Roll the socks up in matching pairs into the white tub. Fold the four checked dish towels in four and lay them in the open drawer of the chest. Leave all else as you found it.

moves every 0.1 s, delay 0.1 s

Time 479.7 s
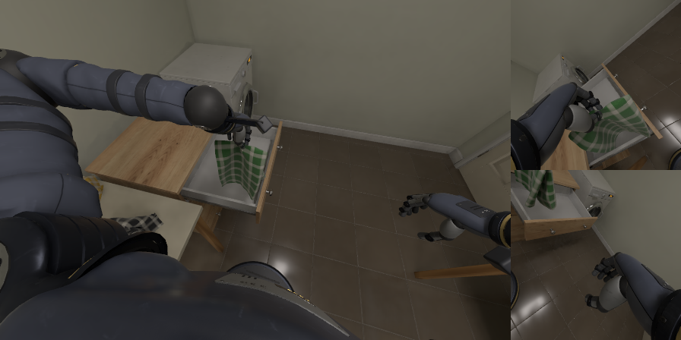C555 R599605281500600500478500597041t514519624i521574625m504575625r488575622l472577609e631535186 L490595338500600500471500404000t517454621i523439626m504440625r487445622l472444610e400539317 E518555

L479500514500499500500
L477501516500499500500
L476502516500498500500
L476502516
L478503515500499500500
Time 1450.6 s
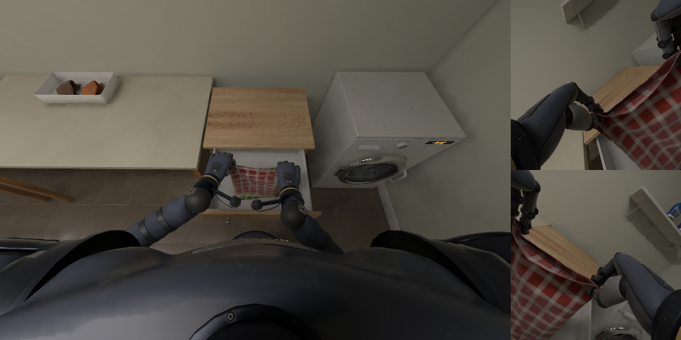C564 R524647319500587550501450587000t515533623i522547624m504547626r487547622l473549609e578624214 L479647326514586548475550417000t516460625i522448626m508449626r487453622l473451609e400616236 E500564

R502512515500498500500e506503516 L500511511
R501512516500497500500 L499512512500498500500
R501512516500497500500 L499512512500497500500
R502512517500498500500 L500512513500497500500
R501513516500498500500 L500512513500498500500
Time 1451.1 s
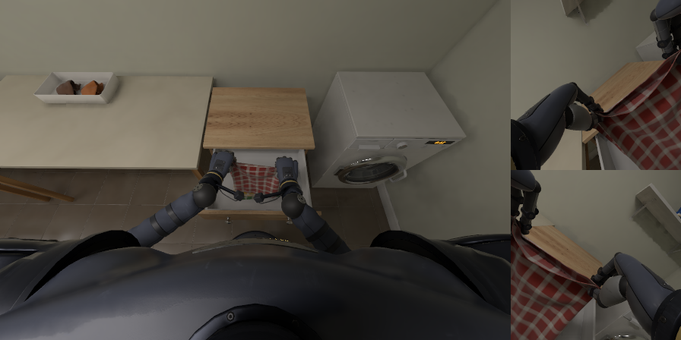C564 R525653327498587550498450587000t515533623i522547624m504547626r487547622l473549609e580626220 L479653332512586549479550416000t516460625i522448626m508449626r487453622l473451609e404619237 E500564

R501513516500497500500 L499512513500498500500
R501513517 L499513513500498500500
R501513517499498500500 L500513513500498500500
R501513516 L500513513500498500500
R502513515500499499500 L500512513e508503508
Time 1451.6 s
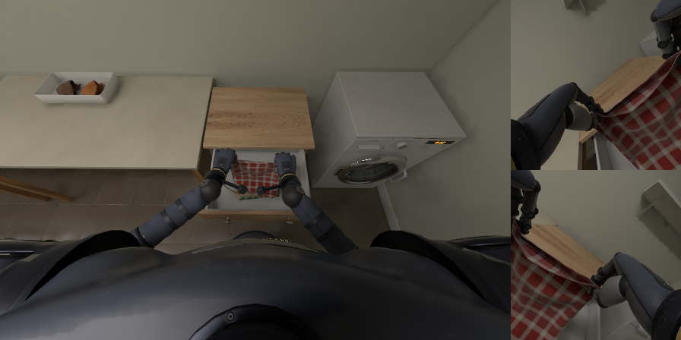C564 R525661337496587549494451587000t515533623i522547624m504547626r487547622l473549609e580627230 L479660340510586549482550415000t516460625i522448626m508449626r487453622l473451609e411623241 E500564

R501512514500498500500 L499512512500498500500e508502508
R501512515 L499512512
R501512514500499500500 L500512512
R501512513500499500500 L500511512500498500500
R501511512500499500500 L499510511
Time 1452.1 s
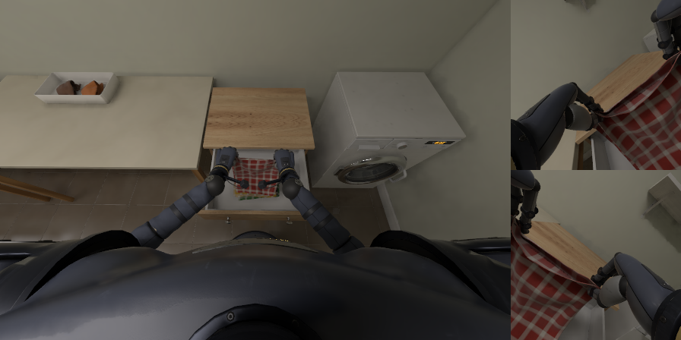C564 R525668344495587549492451587000t515533623i522547624m504547626r487547622l473549609e578628236 L479667347509587549484550415000t516460625i522448626m508449626r487453622l473451609e416624245 E500564

R501511512 L499510511
R501511511500499499500e498501511 L499510510
R501510511e499501511 L499510509
R501509510e497500509 L500510509500499501500
R501509509 L499509509
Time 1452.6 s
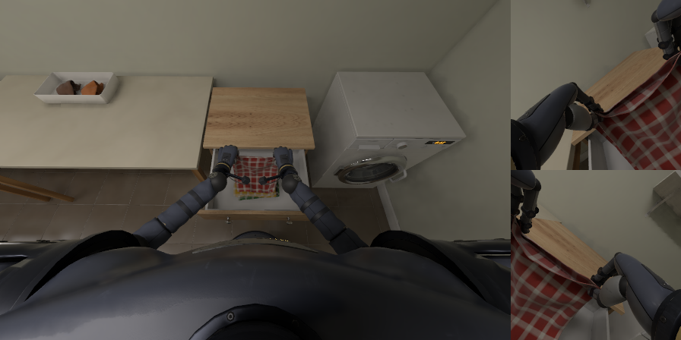C564 R525673351495587549490451586000t515533623i522547624m504547626r487547622l473549609e576628241 L479673352508587549486550415000t516460625i522448626m508449626r487453622l473451609e421626248 E500564

R501508509 L499508508
R500508508500499500500 L499508507
R501508508 L499508508
R501508508 L499507508
R501507507 L499507507500499500500
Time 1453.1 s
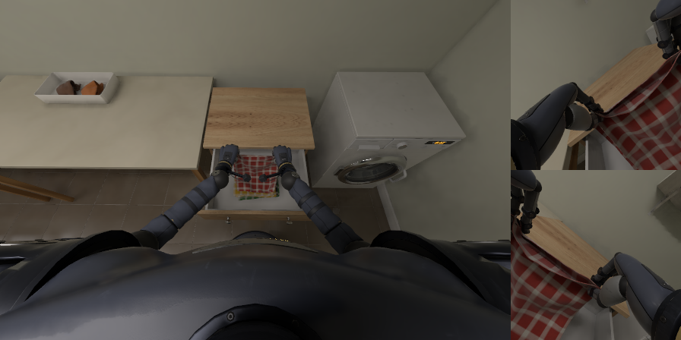C564 R525677355494587549489451586000t515533623i522547624m504547626r487547622l473549609e573629244 L479677356508587550486550415000t516460625i522448626m508449626r487453622l473451609e424626250 E500564

R500507506 L499507506
R501504504
R501501501 L499501501
L499500500
hold
